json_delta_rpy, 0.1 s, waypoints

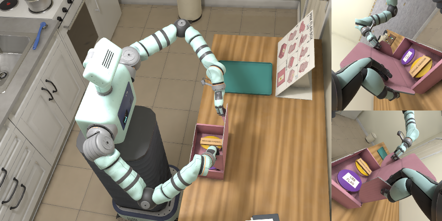R 494 -124 1060, 25 12 -96, 10 98 15, 0, tips 13 36 101, 17 45 103, 4 47 103. L 494 127 1059, 24 -12 -96, -9 99 -14, 33, tips 11 -5 104, 18 -49 105, 4 -52 105. Base. Camera 601 -829 2454, -22 54 -81, 97 20 -13

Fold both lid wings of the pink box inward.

{"right": {"position": {"x": 0.2, "y": 5.8, "z": -0.6}, "rotation": {"roll": -0.5, "pitch": 0.1, "yaw": 1.1}, "thumb": {"thumb_x": 5.0, "thumb_y": 25.0, "thumb_z": -14.0}, "index": {"index_x": 0.0, "index_y": -17.0, "index_z": -9.0}, "middle": {"middle_x": 0.0, "middle_y": -6.4, "middle_z": -3.1}}, "left": {"position": {"x": -0.4, "y": -4.2, "z": 0.0}, "rotation": {"roll": -0.1, "pitch": -0.5, "yaw": -0.7}, "grip": 0.30, "thumb": {"thumb_x": 1.2, "thumb_y": -1.8, "thumb_z": 0.1}, "index": {"index_x": 0.0, "index_y": 7.4, "index_z": 0.1}, "middle": {"middle_x": -0.1, "middle_y": 7.7, "middle_z": 0.0}}, "base": {"forward": -0.1, "left": -0.6, "turn_left": 0.0}}
